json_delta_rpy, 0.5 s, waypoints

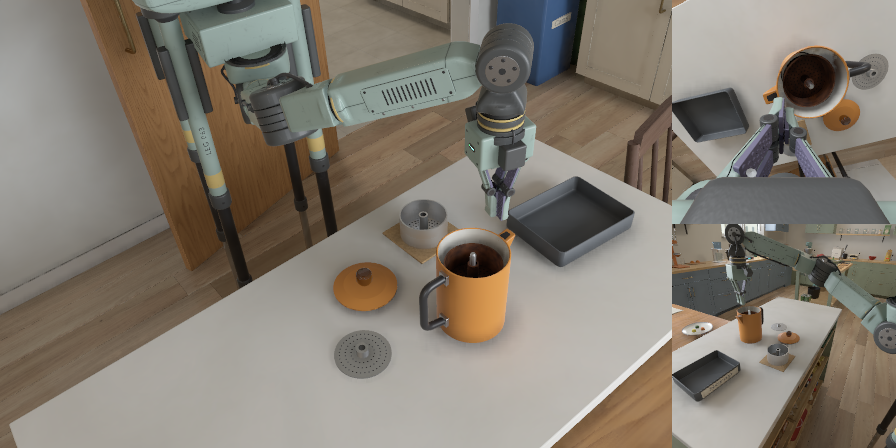R 807 175 224, 0 0 -100, -14 -99 0, 0. Base. Camera 1391 -292 854, -71 25 -66, 42 90 -12

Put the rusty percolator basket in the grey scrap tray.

{"arm": {"position": {"x": 6.2, "y": -19.4, "z": -3.4}, "rotation": {"roll": 0.1, "pitch": 0.0, "yaw": -0.1}, "grip": 0.27}, "base": {"forward": 0.0, "left": -0.1, "turn_left": 0.0}}
